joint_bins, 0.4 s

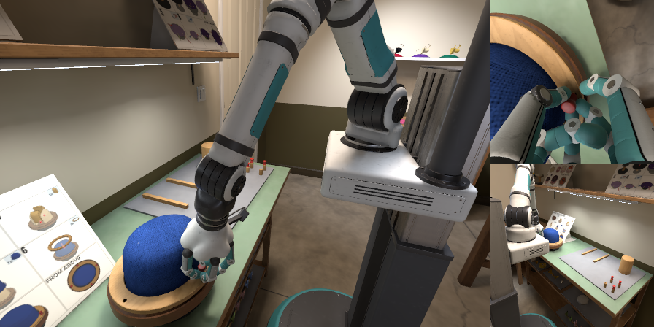R joints -56 37 113 -26 26 -23, 386 392 912, 22 -2 -98, -20 98 -6, 7, tips 0 -17 149, 28 -9 146, 7 6 145, -5 7 146, 20 7 93. Torso joints 767. Base. Camera 167 740 1349, 30 -86 -40, -94 -34 2

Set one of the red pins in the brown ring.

128 128 128 128 128 128 35 128 112 131 128 128 128 138 137 133 119 136 133 128 128 128 128 128 128 128
